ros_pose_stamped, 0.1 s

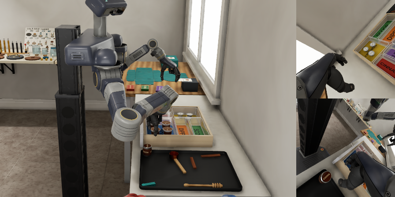R 277 -129 891, 0 1 -100, -36 93 1, 32, tips 15 14 124, 15 80 125, 6 44 74, -10 41 66, -21 39 60. L 397 420 983, 0 0 -100, -97 26 0, 70, tips 15 -4 124, 24 -89 126, 6 -89 125, -10 -40 66, -21 -39 60. Base. Camera 211 -1525 1531, 3 94 -33, 100 -2 2
right_pose: {position: {x: 0.2766, y: -0.1295, z: 0.8906}, orientation: {x: 0.183, y: -0.983, z: -0.004, w: 0.000}}
right_gripper: {position: 0.0324}
right_thumb: {thumb_x: 0.0150, thumb_y: 0.0142, thumb_z: 0.1243}
right_index: {index_x: 0.0152, index_y: 0.0796, index_z: 0.1255}
right_middle: {middle_x: 0.0061, middle_y: 0.0436, middle_z: 0.0744}
right_ring: {ring_x: -0.0100, ring_y: 0.0406, ring_z: 0.0664}
right_little: {little_x: -0.0214, little_y: 0.0389, little_z: 0.0599}
left_pose: {position: {x: 0.3972, y: 0.4205, z: 0.9826}, orientation: {x: -0.609, y: 0.793, z: -0.001, w: 0.000}}
left_gripper: {position: 0.0705}
left_thumb: {thumb_x: 0.0150, thumb_y: -0.0039, thumb_z: 0.1245}
left_index: {index_x: 0.0240, index_y: -0.0893, index_z: 0.1257}
left_middle: {middle_x: 0.0063, middle_y: -0.0894, middle_z: 0.1253}
left_ring: {ring_x: -0.0096, ring_y: -0.0403, ring_z: 0.0660}
left_little: {little_x: -0.0214, little_y: -0.0394, little_z: 0.0595}
base: {forward: 0.0000, left: 0.0000, turn_left: 0.000}

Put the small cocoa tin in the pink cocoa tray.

right_pose: {position: {x: 0.2605, y: -0.1572, z: 0.8874}, orientation: {x: 0.238, y: -0.971, z: 0.001, w: 0.000}}
right_gripper: {position: 0.0322}
right_thumb: {thumb_x: 0.0150, thumb_y: 0.0141, thumb_z: 0.1243}
right_index: {index_x: 0.0152, index_y: 0.0798, index_z: 0.1255}
right_middle: {middle_x: 0.0061, middle_y: 0.0436, middle_z: 0.0745}
right_ring: {ring_x: -0.0100, ring_y: 0.0406, ring_z: 0.0665}
right_little: {little_x: -0.0211, little_y: 0.0392, little_z: 0.0602}
left_pose: {position: {x: 0.3971, y: 0.4204, z: 0.9826}, orientation: {x: -0.609, y: 0.793, z: -0.001, w: 0.000}}
left_gripper: {position: 0.0706}
left_thumb: {thumb_x: 0.0151, thumb_y: -0.0038, thumb_z: 0.1244}
left_index: {index_x: 0.0240, index_y: -0.0895, index_z: 0.1257}
left_middle: {middle_x: 0.0062, middle_y: -0.0899, middle_z: 0.1252}
left_ring: {ring_x: -0.0097, ring_y: -0.0404, ring_z: 0.0662}
left_little: {little_x: -0.0212, little_y: -0.0394, little_z: 0.0595}
base: {forward: -0.0002, left: 0.0001, turn_left: 0.000}
